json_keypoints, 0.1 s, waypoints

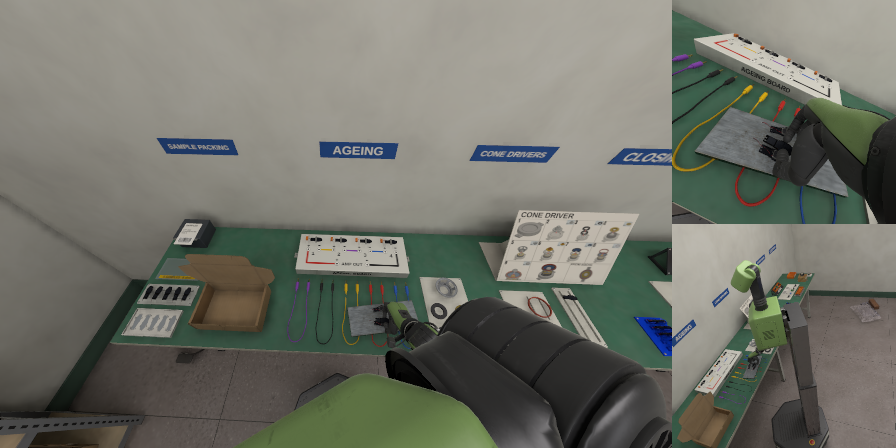R 258 -291 37, 11 21 -97, 90 -44 1, 6, tips 18 31 107, 18 61 109, 6 44 66, -10 41 59. Base. Camera 119 -34 857, 57 -28 -77, -44 -90 0
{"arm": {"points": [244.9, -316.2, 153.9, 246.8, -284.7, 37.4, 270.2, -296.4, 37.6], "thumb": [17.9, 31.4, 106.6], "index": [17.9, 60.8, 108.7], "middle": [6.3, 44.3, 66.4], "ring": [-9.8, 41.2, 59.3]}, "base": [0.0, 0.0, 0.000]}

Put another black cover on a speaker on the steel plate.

{"arm": {"points": [245.3, -315.9, 139.0, 249.5, -286.2, 22.4, 267.5, -294.9, 22.5], "thumb": [17.0, 32.9, 105.3], "index": [18.8, 55.2, 105.9], "middle": [6.3, 43.4, 66.3], "ring": [-9.8, 40.2, 60.7]}, "base": [0.0, 0.0, -0.001]}
